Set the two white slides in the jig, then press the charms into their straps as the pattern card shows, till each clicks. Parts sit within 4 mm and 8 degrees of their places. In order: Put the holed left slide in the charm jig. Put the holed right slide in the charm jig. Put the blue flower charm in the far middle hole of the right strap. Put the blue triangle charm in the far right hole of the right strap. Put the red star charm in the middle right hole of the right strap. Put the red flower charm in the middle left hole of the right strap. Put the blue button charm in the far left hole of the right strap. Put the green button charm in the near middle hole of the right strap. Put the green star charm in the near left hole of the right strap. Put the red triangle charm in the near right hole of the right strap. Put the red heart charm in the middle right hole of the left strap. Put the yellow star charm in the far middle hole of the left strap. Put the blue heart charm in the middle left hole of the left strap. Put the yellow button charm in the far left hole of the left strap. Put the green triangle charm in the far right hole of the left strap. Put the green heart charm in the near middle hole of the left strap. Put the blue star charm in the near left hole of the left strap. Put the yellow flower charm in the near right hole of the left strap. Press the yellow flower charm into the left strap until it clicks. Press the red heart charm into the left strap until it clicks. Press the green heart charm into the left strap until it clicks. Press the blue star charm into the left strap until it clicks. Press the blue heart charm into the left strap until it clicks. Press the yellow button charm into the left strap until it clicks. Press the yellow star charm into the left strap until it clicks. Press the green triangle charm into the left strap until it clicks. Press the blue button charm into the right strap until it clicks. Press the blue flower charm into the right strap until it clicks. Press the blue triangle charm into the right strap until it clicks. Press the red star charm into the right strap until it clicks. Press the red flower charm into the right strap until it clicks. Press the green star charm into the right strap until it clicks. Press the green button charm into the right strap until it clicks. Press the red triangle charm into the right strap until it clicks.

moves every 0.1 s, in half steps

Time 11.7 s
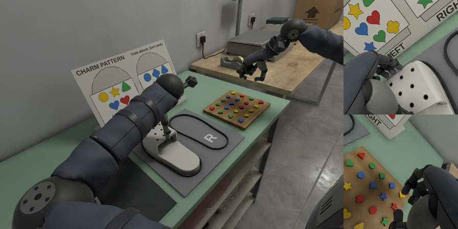C535 R574591429500600500416500554016t517525606i517569607m506543574r490540566l479539560e664572388 L480598372500600500568500427089t515507625i521402625m504403626r488403621l473409608e456559284

R488518511500468500500 L464466462t500506499i500490499m500489500r500492500l499487494e483478456
R487518510500470500500 L443472444t500504499m500493500r500493500
R487518510500470500500 L431478431501498499500r500496500l499493497
R487516510501468501500 L425484425
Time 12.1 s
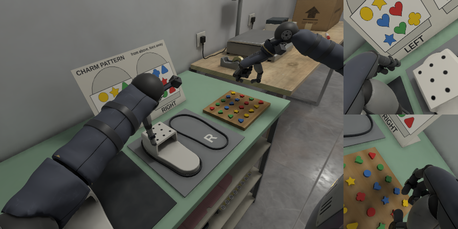C535 R572595431500600500405500532016t517525606i517569607m506543574r490540566l479539560e659577390 L467593360500600501569500427096t515512623i521395625m504393626r487394621l472397603e451556270

R488516511501468501500 L424488423500498500500t500501500
R490514510500470500500 L425490425499496501500e488496406
R491512508500470500500 L425492425
R493510507500470500500 L424492423
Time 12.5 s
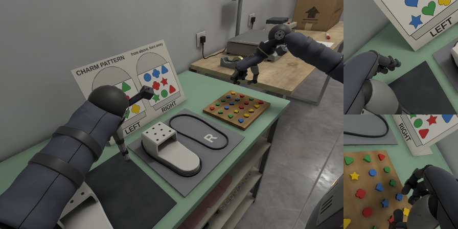C535 R570598434499600500400499510016t517525606i517569607m506543574r490540566l479539560e654581392 L450591344500600500570500429096t515512623i521395625m504393626r487393621l472396602e448556250

R494510506500470500500 L424494423499498499500
R496506504501476499500 L424494423500496500500
R497504503500484500500 L425494425
R499502501 L434494431500498500500
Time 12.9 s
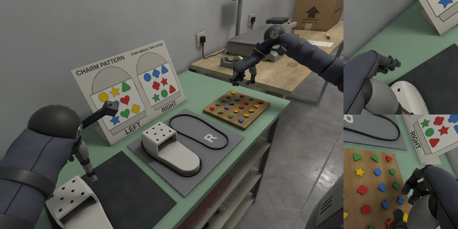C535 R569599434499600500400499494016t517525606i517569607m506543574r490540566l479539560e649583394 L434589328500600500571500430096t515512623i521395625m504393626r487393621l472396602e450558232

L442496439
L456498454500498500500
L468498470e509494475
L486500486
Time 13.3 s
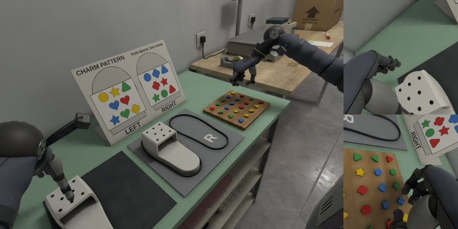C535 R569599434499600500400499494016t517525606i517569607m506543574r490540566l479539560e649583394 L425589319500600500572500431096t515512623i521395625m504393626r487393621l472396602e452558223

L496500496
hold
hold
L500518500
L501538499
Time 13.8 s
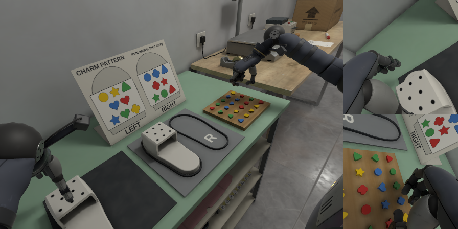C535 R569599434499600500400499494016t517525606i517569607m506543574r490540566l479539560e649583394 L425590319500600500572500431096t515512623i521395625m504393626r487393621l472396602e452558223

L501550499
L501550499
L501542499
L500528500
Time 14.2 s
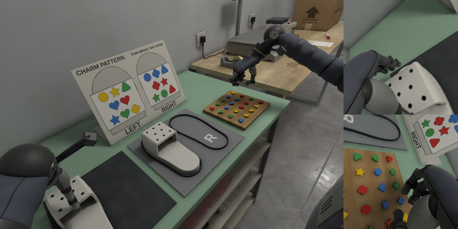C535 R569599434499600500400499494016t517525606i517569607m506543574r490540566l479539560e649583394 L425601319500600500572500431096t515512623i521395625m504393626r487393621l472396602e453561221

L500514500
L500504500
hold
hold
L500500500t500493502i500505501m500505500r500505500l501503502
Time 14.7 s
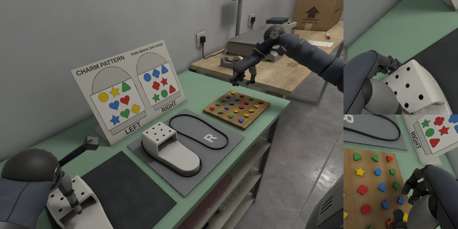C535 R569599434499600500400499494016t517525606i517569607m506543574r490540566l479539560e649583394 L425602319500600500572500431096t515512623i521396625m504394626r487393621l472396602e453561221

hold
Lr500505500
Lt500496500i500497499m500504500r500505500l500503501
Li500493498m500504500r500505500l500503502
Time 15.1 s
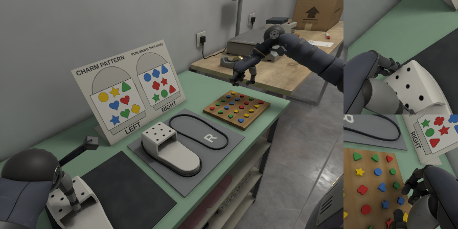C535 R569599434499600500400499494016t517525606i517569607m506543574r490540566l479539560e649583394 L425602319500600500572500431088t515504625i521403627m504400626r488400621l472400605e453561221

Lr500505500
Lt500498500m500504500r500505500l500499500
Lt500496500m500504500r500505500l500501500
Lt500495500m500504500r500505500l500502501
